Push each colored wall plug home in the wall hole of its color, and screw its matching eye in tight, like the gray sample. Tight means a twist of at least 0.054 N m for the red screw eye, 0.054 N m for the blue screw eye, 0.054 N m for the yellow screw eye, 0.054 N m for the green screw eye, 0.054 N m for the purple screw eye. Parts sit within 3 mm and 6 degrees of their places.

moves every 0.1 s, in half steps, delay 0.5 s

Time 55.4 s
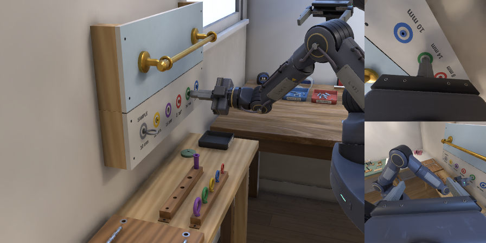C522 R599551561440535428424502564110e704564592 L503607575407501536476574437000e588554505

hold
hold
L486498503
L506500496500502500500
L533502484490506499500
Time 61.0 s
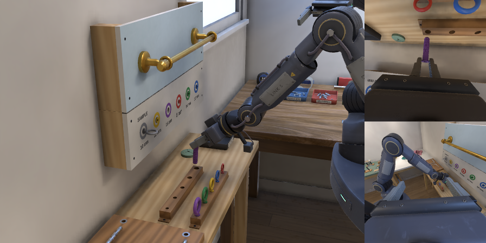C522 R599551561440535428424502564110e704564592 L505636542430557542451503413020e587543488

L509464483526480524500
L509466483526480525500
L509470481525480523500
L509470479527480522500
L509472479528482524500
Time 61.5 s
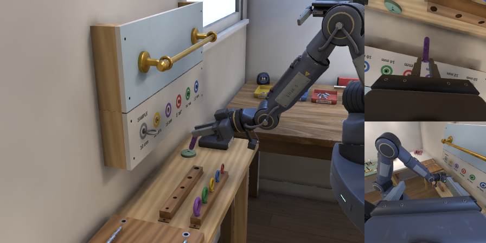C522 R599551561440535428424502564110e704564592 L506625539413532536467515407019e594542493

L509472481528484524500
L509476481528484524500
L507476482528482526500
L505478482526484526500
L505480484526484526500
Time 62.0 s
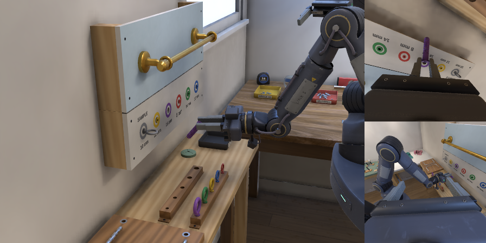C522 R599551561440535428424502564110e704564592 L508617534403505524479532408019e596544499

L503482484526486525500
L501482486526486526500
L499484486526486526500
L495488490526486526500
L492490492526486526500
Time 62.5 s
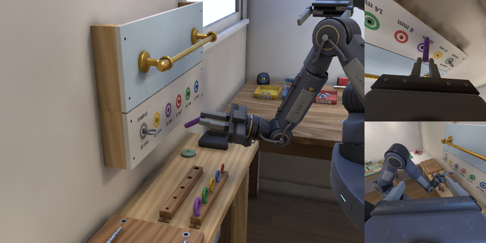C522 R599551561440535428424502564110e704564592 L510611530403479507483550415019e594551506

L490490495526486526500
L492492496521490523500
L494496496513494515500
L496498498506496508500
hold
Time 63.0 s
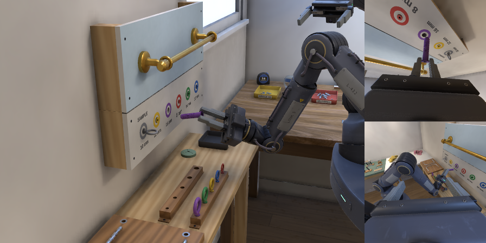C522 R599551561440535428424502564110e704564592 L509607527411457487480565426019e590561513

L502498498500500500500
hold
hold
L490498503
L480498505502500502500
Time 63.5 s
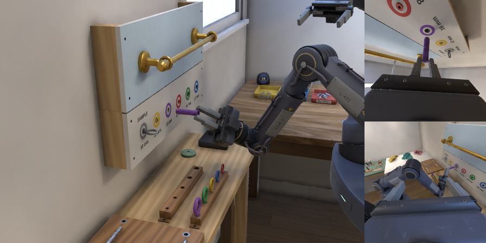C522 R599551561440535428424502564110e704564592 L507606527419447474475571434019e585570516

L476498507
L476500507
L478498507
L480498507
L476498507
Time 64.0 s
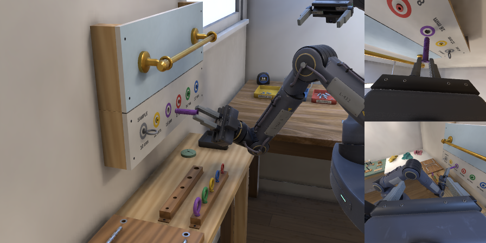C522 R599551561440535428424502564110e704564592 L505605528419447474474571434019e585571516

L469500510
L463500512
L463498514
L469498512
L476498507
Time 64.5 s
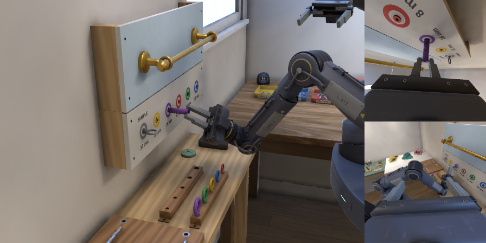C522 R599551561440535428424502564110e704564592 L499605530420447474474571434019e583573516

L488498503
L496498500
hold
hold
L502498498495510490510e512472497
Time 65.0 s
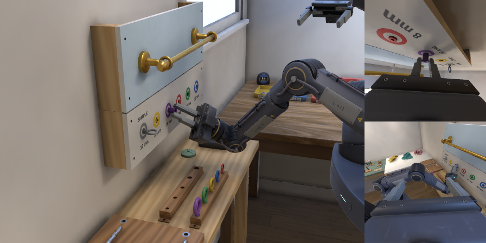C522 R599551561440535428424502564110e704564592 L490606534420447474474571434019e579579516

L500498500491522481500
L500500500490528475500
L500500500490526475500
L502500498490526475500
L504500500490528475500
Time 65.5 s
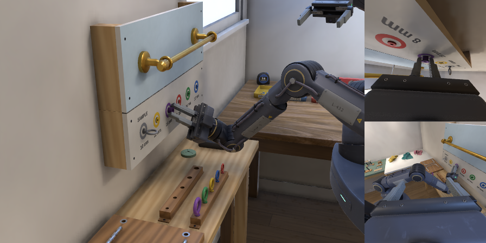C522 R599551561440535428424502564110e704564592 L488606534418448477474571434019e579578515

L506500500490528475500
L510502497490526475500
L512502497490526473500
L514502497490528475500
L512500495490528475500
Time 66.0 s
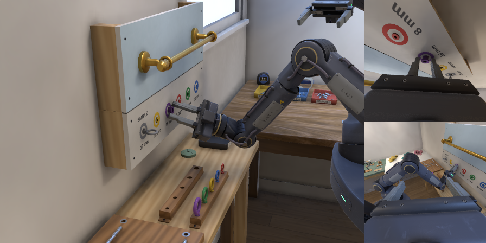C522 R599551561440535428424502564110e704564592 L488606534406466500474571434029e582565510

L508500496491526477500
L506498496493516484500
hold
hold
L500500498500500500471
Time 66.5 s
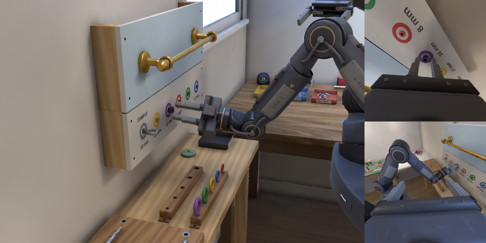C522 R599551561440535428424502564110e704564592 L491607534405493529475571434029e586547494

L500498498
hold
hold
hold
hold
L500498498
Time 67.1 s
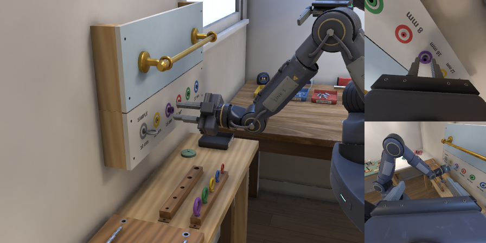C522 R599551561440535428424502564110e704564592 L492607534407501536475570433029e587544489

L492498502
L482500505
L478500507
L478498507502500500500
L480498505
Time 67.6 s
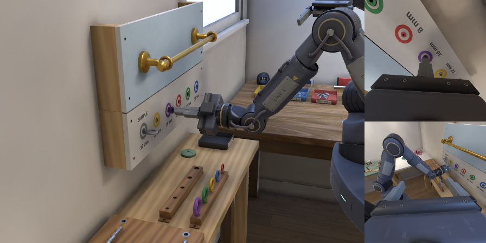C522 R599551561440535428424502564110e704564592 L492607534407501536475570433000e587544489

L478498505
L472498508
L467498510
hold
hold
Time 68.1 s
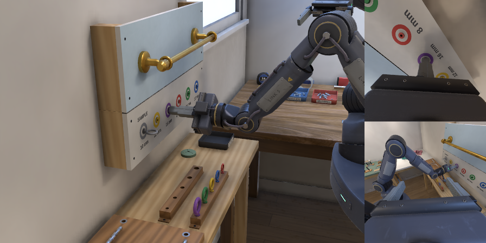C522 R599551561440535428424502564110e704564592 L488607536407501536475571434000e585546490

L486498503
L506500494
L527502486501504490500e521476481
L547506477501508478524
L550506469502508470500
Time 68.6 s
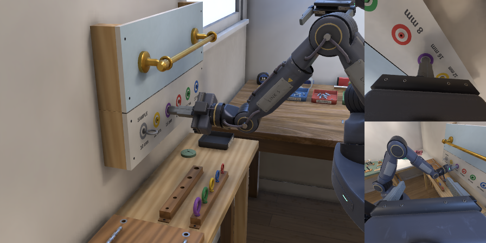C522 R600550560440535428424502564110e704563592 L487607536407501536475571434000e584547490

L540512467504510464500
L530516464504510462500
L524518460504508462500
L519518457506504462500
L517520455506502462500
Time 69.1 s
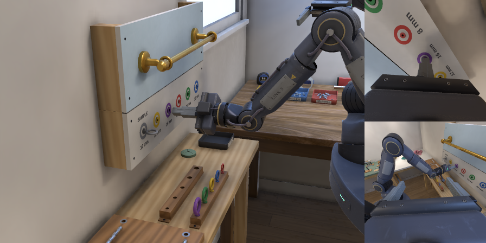C522 R599551561440535428424502564110e704564592 L492608534408507538479573435000e588542486

L517522451504502462500
L515522449504500462500
L511522447504496462500
L509524447504494462500
L507526445502492462500
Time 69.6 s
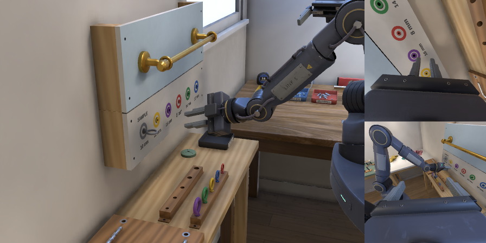C522 R599551561440535428424502564110e704564592 L500613523420538545503579439024e592534463

L507528445500490462500
L505528446498488462500
L503528446498488462500
L503528446496486464500
L503528448492484466500
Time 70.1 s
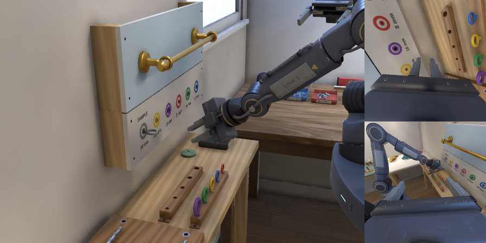C522 R599551561440535428424502564110e704564592 L503618511434560546529576442024e592534449

L503530448490482467500
L501530450488482467500
L501530454486482469500
L501528458484482469500
L502530462482482471500
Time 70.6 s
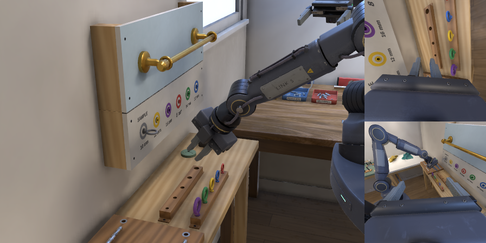C522 R599551561440535428424502564110e704564592 L504626497454580538559560446024e589536445

L502530464480482471500
L504530470478482473500e462528532
L505528476478484473500
L505522486483488479500
L506514492487492487500
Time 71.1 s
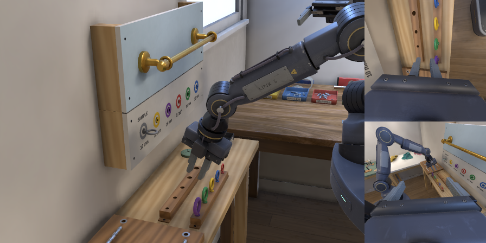C522 R599551561440535428424502564110e704564592 L504634485475594523582533453024e583539451

L504506496494496494500
hold
hold
hold
L502512500
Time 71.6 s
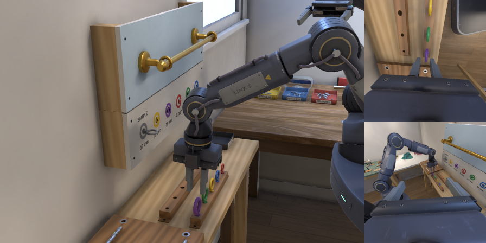C522 R599551561440535428424502564110e704564592 L505642478497600503593503462024e574547459

L502528500
L502540500
L502544500
L502544500
L502538498
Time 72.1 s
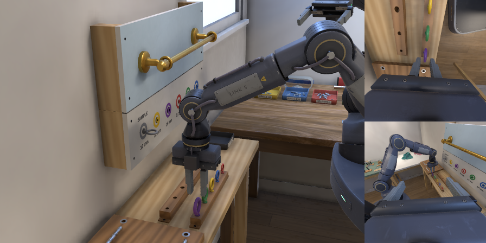C522 R599551561440535428424502564110e704564592 L505643477500600500593500464024e573548461

L502526498
L502516498
L502506500
hold
L502498500502500500476
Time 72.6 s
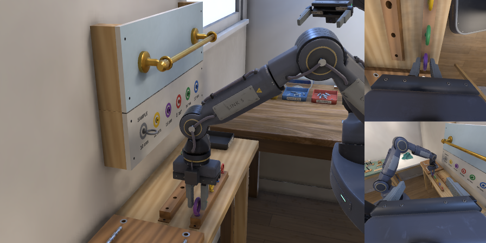C522 R599551561440535428424502564110e704564592 L505654477500600500593500464024e569552462

hold
L500498498500500500500
hold
hold
hold
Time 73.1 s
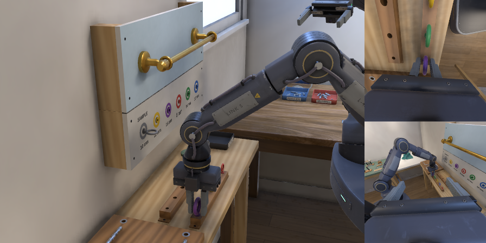C522 R599551561440535428424502564110e704564592 L505657477500600500593500464024e568553463

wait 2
L502478498
L502456500502500502500
L500438504512500507500
L501432510523502515500
L499430516529502520500
L499434524531504520500
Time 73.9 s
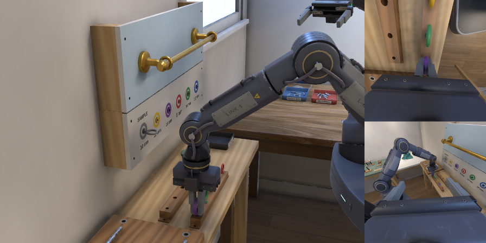C522 R599551561440535428424502564110e704564592 L505657477500600500593500464009e568554462

L498436530531504522500
L498440536532506524500
L501446542530506524500
L501448548528506526500
L501450554526506528500
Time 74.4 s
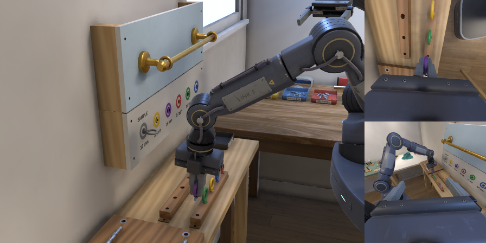C522 R599551561440535428424502564110e704564592 L505642480491599514592514464009e576545455

L502454558524508531500
L502460560522506531500
L500462564520504533500
L498466566516502535500
L498468566514500535500
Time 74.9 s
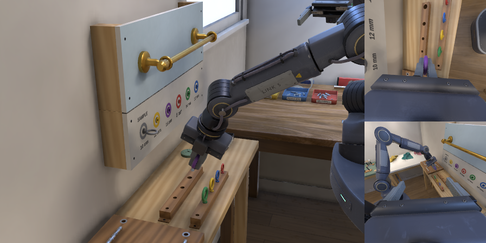C522 R599551561440535428424502564110e704564592 L504627490472587541584543467009e586539443

L496474564512496537500
L494476560510494537500
L493480557508490538500
L491480551506488538500
L489482547506484536500
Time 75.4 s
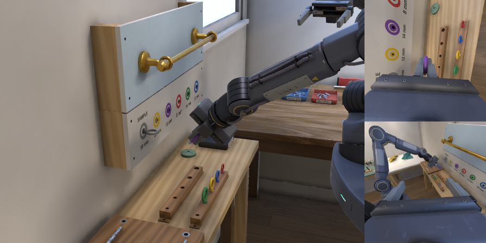C522 R599551561440535428424502564110e704564592 L504617507451566557566571474009e589538437

L486484541508482534500e458522541
L486486535508480534500e457526549
L486488529508480534500
L483490521508478534500
L483490513508478532500
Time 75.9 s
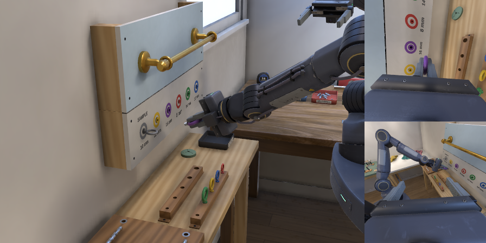C522 R599551561440535428424502564110e704564592 L502611524427539557537592485009e579545437

L484492507507482524500
L488492503507486516500
hold
L500498498500498504500
hold
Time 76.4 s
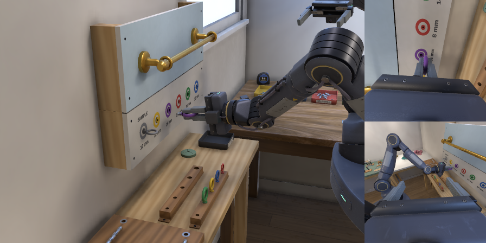C522 R599551561440535428424502564110e704564592 L498608532412514545513599495009e570551447

hold
L496498500
L492498500
L490498503
L488498503
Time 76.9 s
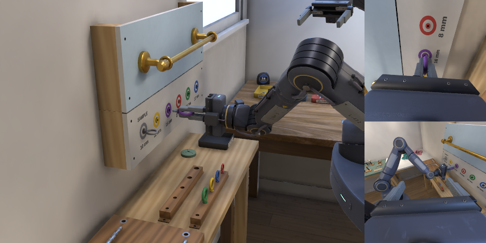C522 R599551561440535428424502564110e704564592 L495607533407500536500600500009e565556454

L486498505
L486500505
L492500502
hold
hold
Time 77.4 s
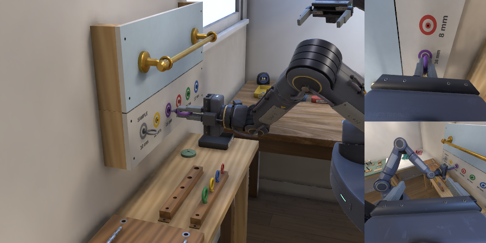C522 R599551561440535428424502564110e704564592 L493607533407500536500600500009e565557454

L498500498457500517500
L500500498414500533500
L500500498394498540500
L500500500394498540500
L500500500394500540500
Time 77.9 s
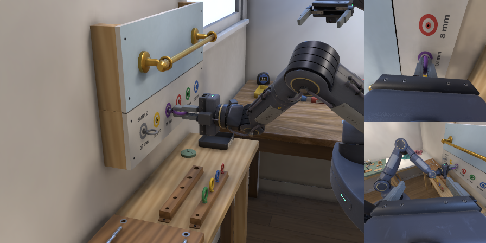C522 R599551561440535428424502564110e704564592 L491607535407500536500600500009e564558455

L500498500392500541500
L500498500392500543500
L500498500394500542500
L500498500392500543500
L500498500394500542500
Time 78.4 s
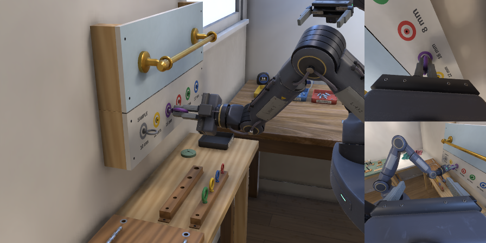C522 R599551561440535428424502564110e704564592 L491607535407500536473567430009e572549467

L500498500394500542500
L500498500392500543500
L500498500394500540500
L500500500394500540500
L500500500392502543500
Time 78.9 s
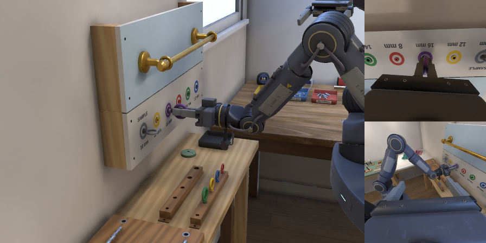C522 R599551561440535428424502564110e704564592 L491607534407501536465478409009e580545479

L500500500394502540500
L500500500392500543500
L500500500392502543500
L500500500392502541500
L500500500394500540540
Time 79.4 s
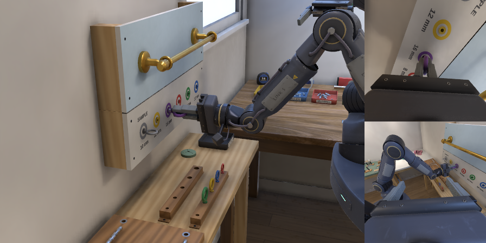C522 R599551561440535428424502564110e704564592 L491607534406500535493402481009e592546499

L500500500396500540540
L500500500408502536540
L500500500480502507540
L500502500559500476540
L500500496600500460528
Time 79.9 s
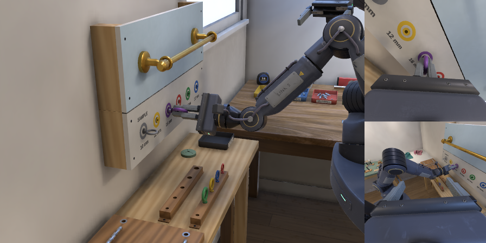C522 R599551561440535428424502564110e704564592 L490607534407500536524427564009e603554515

L500500496606500460500
L502498498610500457500
L502500500606500460500
L502498498608500459500
L500500498604502460500
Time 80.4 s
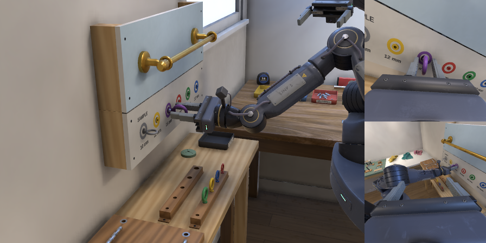C522 R599551561440535428424502564110e704564592 L490607535407500536533458585042e607561523

L500498498604502460500
L502498498604500460500
L502498498606500460500
L502500498606500460500
L500498496606502460500
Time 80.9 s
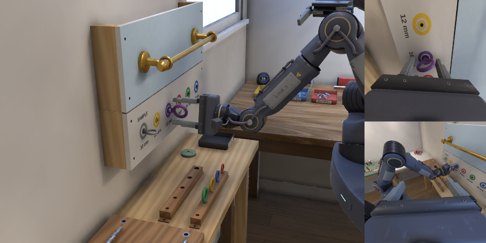C522 R599551561440535428424502564110e704564592 L490607535406500535503400508055e595548503

L502498498604502460500
L502498498608500459500
L502500498606500460500
L500500498604500460500
L502498498606500460500
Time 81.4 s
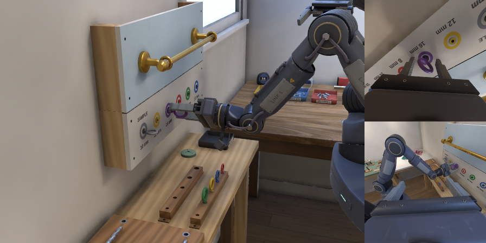C522 R599551561440535428424502564110e704564592 L490607535406500535471443423055e583545485

L502498498606500462500
L502500498608502459500
L502500498606502460500
L502500498606500460500
L502498498606500460500
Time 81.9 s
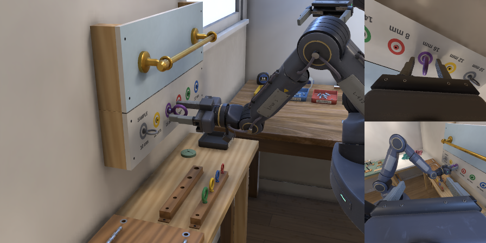C522 R599551561440535428424502564110e704564592 L490607535406501535468542415055e573548470

L502498498606500462500
L502498498606500462500
L502500500608500459500
L500498498606500460500
L500498498608500459460
